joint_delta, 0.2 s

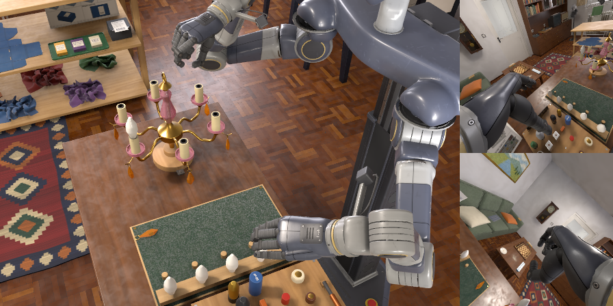R joints 34 79 -25 116 52 -103 21, 487 -161 524, 50 9 -86, 80 34 50, 21, tips 17 22 107, 17 72 107, 6 44 74, -10 40 66, -21 39 59. L joints 50 71 -19 79 84 -111 -6, 486 310 432, -7 -42 -91, -85 50 -16, 96, tips 15 12 123, 21 -106 124, 4 -106 125, -13 -107 122, -28 -104 102. Torso joints 647. Base. Camera 830 738 1217, -32 -62 -72, -89 45 0

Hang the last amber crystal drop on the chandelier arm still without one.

R584532443511579502566499t500500500m500500500r500500500l500500500 L500501500499500500500500 B500500500
